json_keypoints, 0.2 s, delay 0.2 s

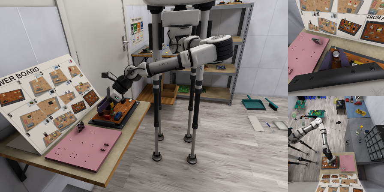R 663 -366 48, 27 -71 -65, -93 -36 0, 23. Base. Camera 1258 -48 437, -87 -16 -47, -15 99 -6
{"arm": {"points": [630.4, -281.3, 126.2, 683.4, -358.2, 47.9, 643.0, -373.9, 47.9]}, "base": [0.0, 0.0, 0.000]}

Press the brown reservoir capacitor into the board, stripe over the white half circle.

{"arm": {"points": [630.7, -281.9, 117.9, 679.0, -360.0, 38.8, 647.2, -372.3, 38.9]}, "base": [0.0, -0.1, 0.000]}
